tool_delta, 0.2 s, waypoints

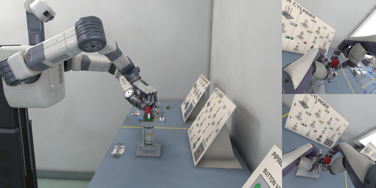R 32 306 1145, 0 100 -1, 94 0 -34, 21, tips 16 29 124, 24 64 126, 7 65 126, -10 43 56, -22 42 50. L 33 338 1153, -10 30 -95, -99 0 11, 2, tips 17 -35 124, 17 -59 125, 7 -45 62, -10 -43 56, -22 -42 51. Base. Camera 517, 0 20 98, 100 1 0

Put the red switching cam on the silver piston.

R499501500500500458510t500493500i499506499m500506499r500500501l501500500 L501500500500500500498t505474488i504527487m500500500r500500500l500500500 B500500500
